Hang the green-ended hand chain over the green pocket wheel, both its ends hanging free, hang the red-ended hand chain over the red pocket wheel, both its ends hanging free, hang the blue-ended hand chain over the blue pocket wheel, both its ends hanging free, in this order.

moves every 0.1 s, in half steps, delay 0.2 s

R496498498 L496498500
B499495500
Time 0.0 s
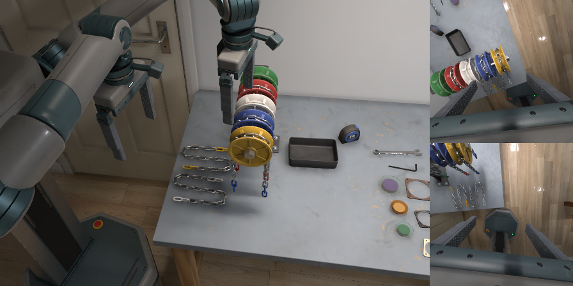C548 R445664404500600500462500407128e413609326 L505665430500600500463500407128e467611505

B496483500
R494498496 B493472500
B493470500
B495480500
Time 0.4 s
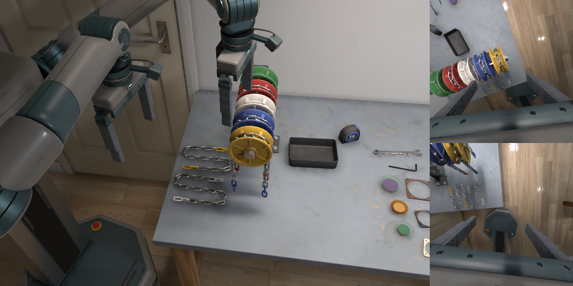C548 R443665400499600499462499407128e410609321 L503665426499600499463499407128e464611500

L500498502
hold
hold
hold
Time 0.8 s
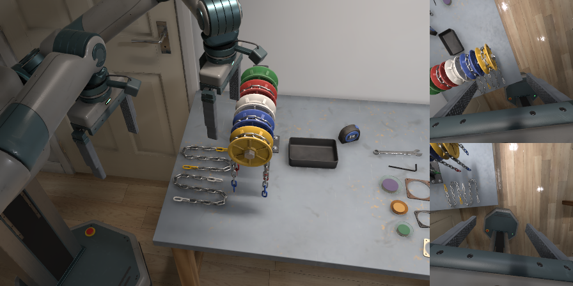C548 R438664393500600501462501407128e407609317 L498664419500600500462500407128e461612495

hold
hold
hold
hold
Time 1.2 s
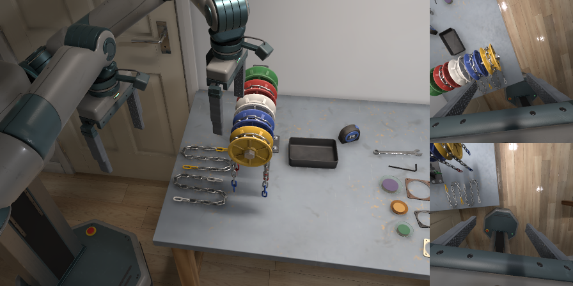C548 R438664394500600500462500407128e407609317 L498664420500600500463500407128e461611496

hold
hold
hold
hold
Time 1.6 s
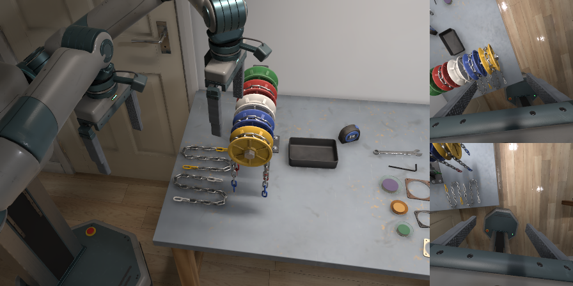C548 R439665395500600500462500407128e407609317 L499665421500600500463500407128e461611496

L494498502500500500460
L494508524500498498460
L492520554498494494460
L490534587497490490460
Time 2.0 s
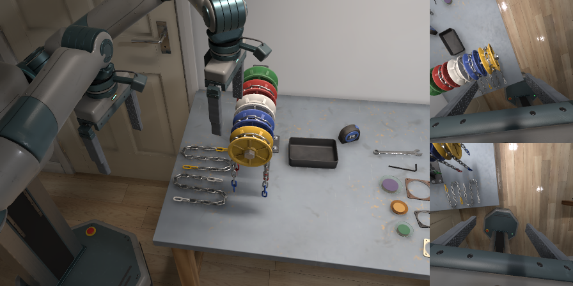C548 R439664394500600500462500407128e407609317 L498665421500600500463500407092e461612497

L486542611497486488460
L483550625495484486500e464542632
L482556631495484484500e456550635
L484564631495484484500e450560635
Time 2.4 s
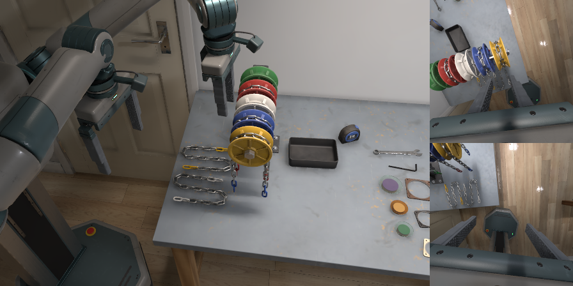C548 R439664395500600500462500407128e407609317 L497671437507600498469500405044e457617515

L484568629497484484500e446570630
L487576625497486482500e443580622
L489582620495486480500e437588618
L492594608496486478500
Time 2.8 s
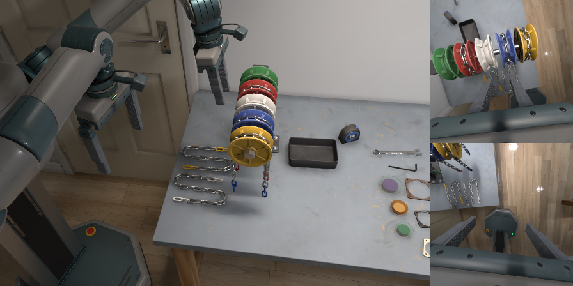C548 R439664395500600500462500407128e407609317 L495683459517599497478501403044e448627537

L497604594494488475500
L507618563496492474500
L520626534496496470500
L533624508496498468500
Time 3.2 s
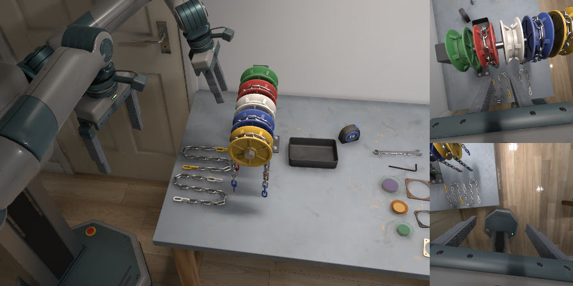C548 R439664395500600500462500407128e407609317 L495699475530595495484500401044e437643554

L546614495494500467500
L557590490494500467500e504536502
L561568488494502471500e511518493
L557542488496502476500e515510489
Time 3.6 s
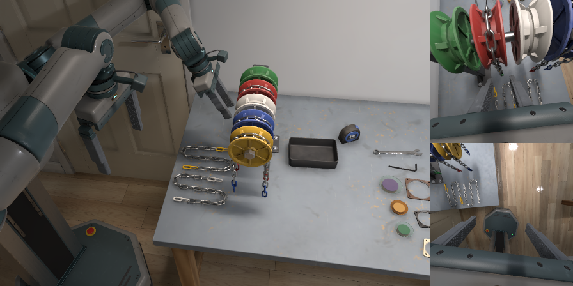C548 R439664395500600500462500407128e407609317 L502719476546589494486500401044e435653557

L549524490497502482500
L531510492497500488500
hold
L504498498
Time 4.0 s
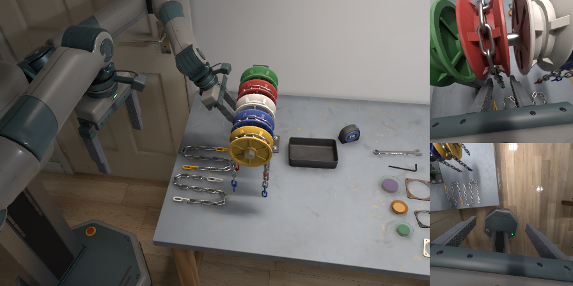C548 R439664395500600500462500407128e407609317 L510725475556583492485500401044e437654556

L500498500500500498500
hold
hold
hold
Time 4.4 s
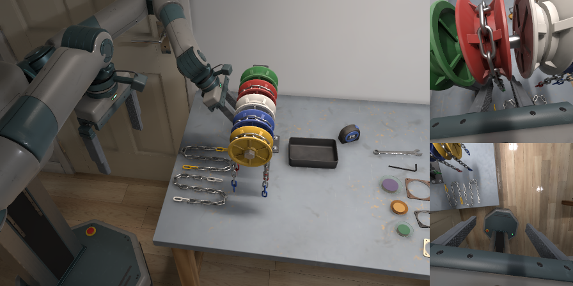C548 R439664395500600500462500407128e407609317 L511725475557582491485500401044e437655556

hold
hold
L494494498
hold
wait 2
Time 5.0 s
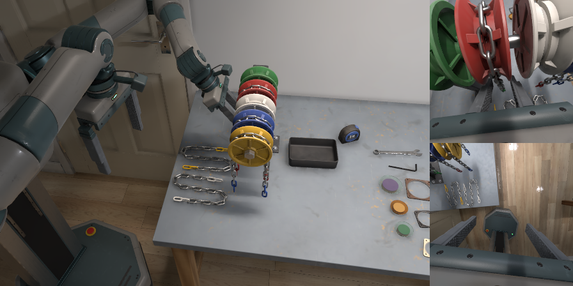C548 R439664395500600500462500407128e407609317 L511725474557582491485500401044e437655556

L498496500
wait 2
L496498500500500500460
L496498500500500500460
L496498498500500500460
L498498498500500500482
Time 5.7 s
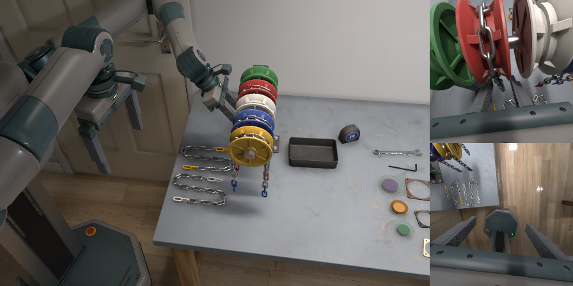C548 R439664395500600500462500407128e407609317 L511725474557582491485500401018e437655556

hold
hold
L486496501502500504500
L466494505503500512500
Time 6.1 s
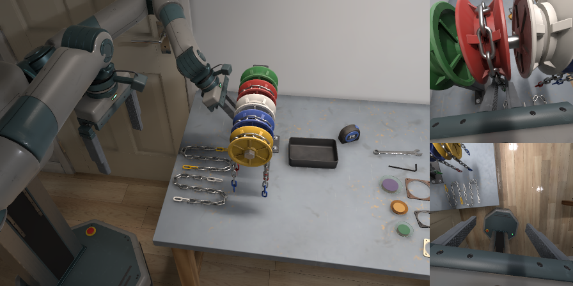C548 R439664395500600500462500407128e407609317 L511725474557582491485500401017e437655556

L437484509504500524500
L409466513505500534500
L393442514507500541500
L391416514507500543500
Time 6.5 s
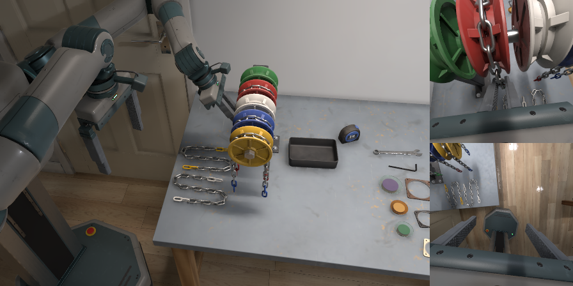C548 R439664395500600500462500407128e407609317 L504723476548587493485500401017e435654557

L403394513507500541500e494460500
L421378512505500536500e501448488
L445366508506500531500
L468358504504500524500
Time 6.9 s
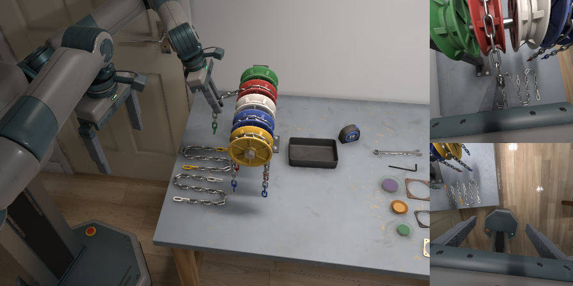C548 R439665395500600500462500407128e407610317 L488708478528596495485500401017e433649558

L492356499505500520500
L514358495503500516500e527424454
L537362493503500510500e530420446
L555368488502500506500e533422440
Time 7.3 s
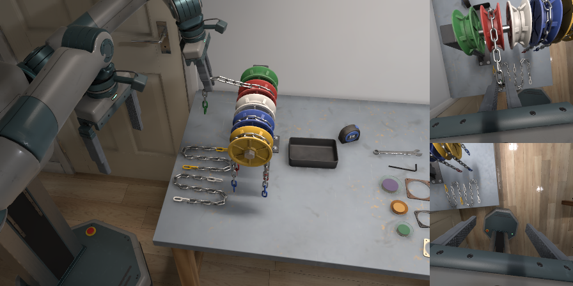C548 R439664395500600500462500407128e407610317 L486686479515599497485500401017e436639553

L573378485502500502500e537426433
L589390485e540430425
L604404482
L616418481
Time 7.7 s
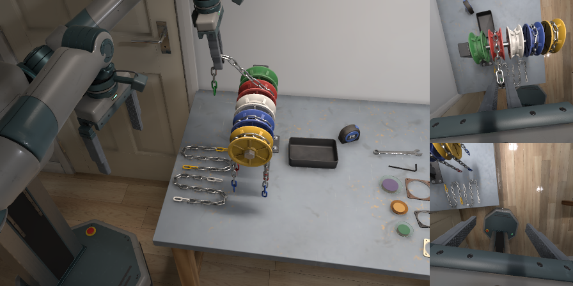C548 R439664395500600500462500407128e407609317 L497666477511599498485499401017e442626543

L622434479
L622450479
L616466482e549472401
L605480484e545480407
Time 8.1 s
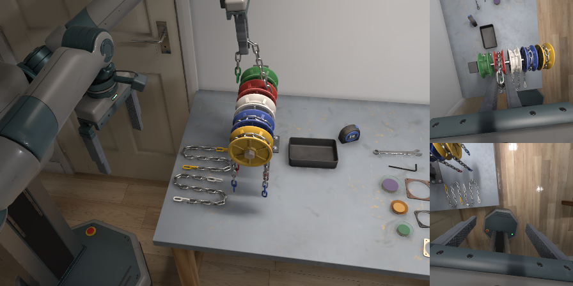C548 R439664395500600500462500407128e407609317 L516655474510599498485499401017e449618528

L591490491
L578496502
L565500513
L552502524
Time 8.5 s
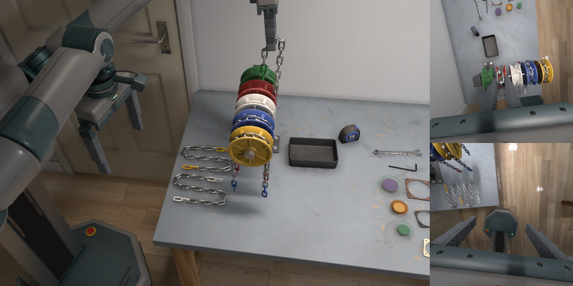C548 R439664395500600500462500407128e407609317 L532653472511599498485499401017e456616515

L536502529
L522500532
L510498533
L503496534
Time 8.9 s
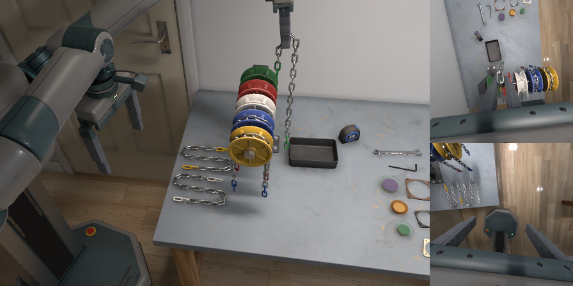C548 R439664395500600500462500407128e407609317 L539654476512599498485500401017e458617511

L501496536
L501494536
L502494532
L500494528
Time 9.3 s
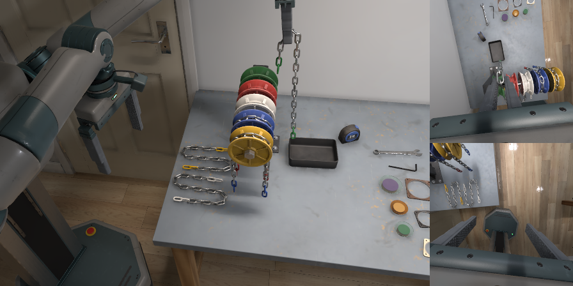C548 R439664395500600500462500407128e407609317 L540654482512599498485500401017e458618513

L498496522
L497496514
hold
hold
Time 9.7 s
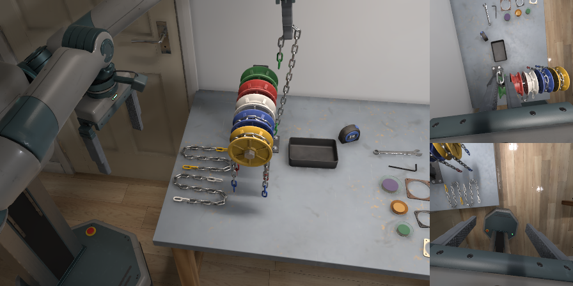C548 R439664395500600500462500407128e407609317 L541654486512599498485500401017e458618514

hold
hold
hold
hold
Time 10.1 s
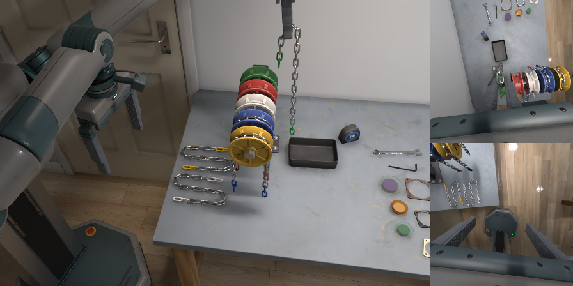C548 R439664395500600500462500407128e407609317 L541654487512599498485500401017e458618514

hold
hold
hold
hold
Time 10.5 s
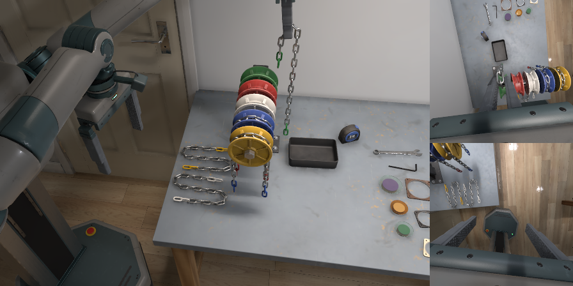C548 R439664395500600500462500407128e407609317 L541654487512599498485500401017e458618514

hold
hold
hold
hold
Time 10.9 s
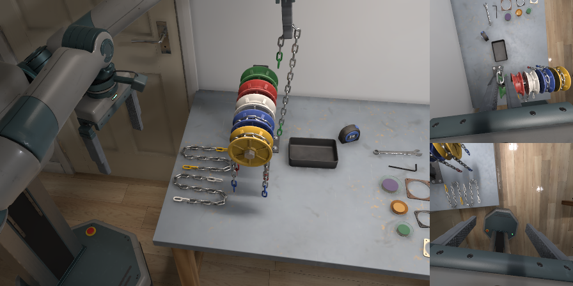C548 R439664395500600500462500407128e407609317 L541654487512599498485500401017e458618514

hold
hold
hold
hold
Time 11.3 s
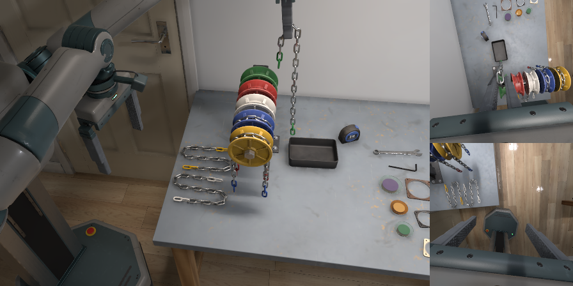C548 R439664395500600500462500407128e407609317 L541654487512599498485500401017e458618514

L480492501
L464492503
L439490508
L419492510e463504569
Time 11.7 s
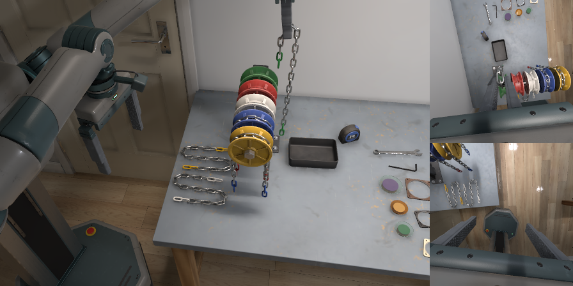C548 R439665395500600500462500407128e407609317 L539653487512599499485500401017e457618516

L397498514e451510587
L380508517e445520596
L370524518e442536600
L366538518e445548596
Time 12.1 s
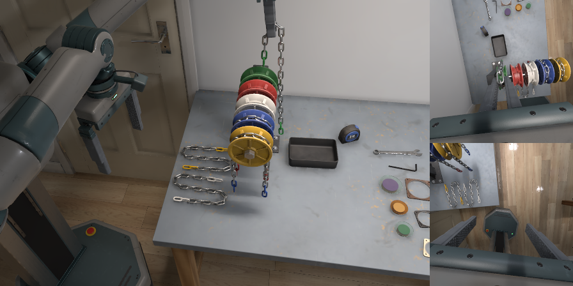C548 R439664395500600500462500407128e407609317 L525653489513599499485501401017e449619530

L370554516e447558590
L376568517e450566585
L387582516e452572577
L397596514500500502500e457580569
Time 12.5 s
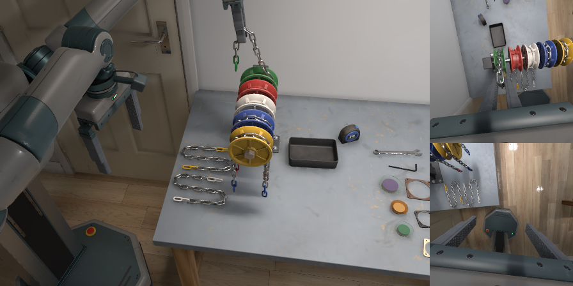C548 R439664395500600500462500407128e407610317 L505661492514599499485501401017e439628546

L411608511498500500500e457584563
L427618509498500496500e456580557
L447626506497500492500
L464630503497502490500
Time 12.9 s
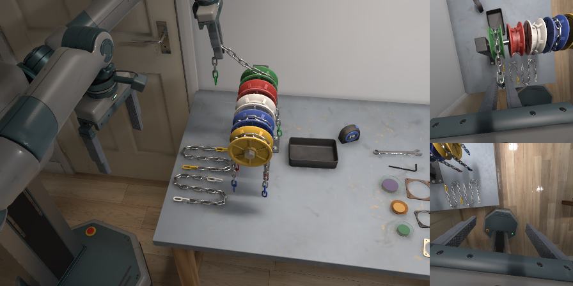C548 R439664395500600500462500407128e407610317 L491679494515599498486501401017e431641558

L486632499497502486500
L506632496497500482500
L531630492496500476500
L553622490494500469500
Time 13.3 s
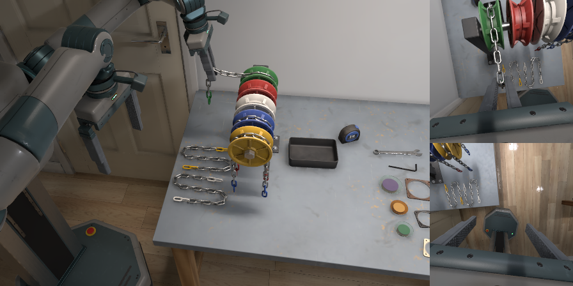C548 R439664395500600500462500407128e407610317 L488700495522598497485500401017e425654564

L575608486493502463500
L591590485493502459500
L593564485493502461500
L587542484495500464500
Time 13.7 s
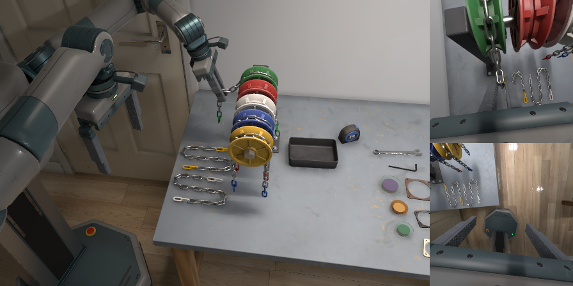C548 R439664395500600500462500407128e407610317 L498719493538592494485500401017e423660566

L573520487496500470500
L555508490496500476527
L534500495
L516498497499500492500
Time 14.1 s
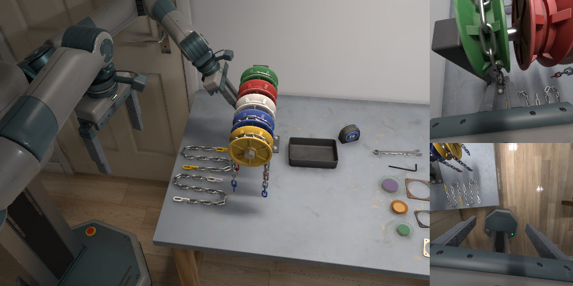C548 R439664395500600500462500407128e407610317 L511725491554584492485500401022e425661565

hold
hold
hold
hold
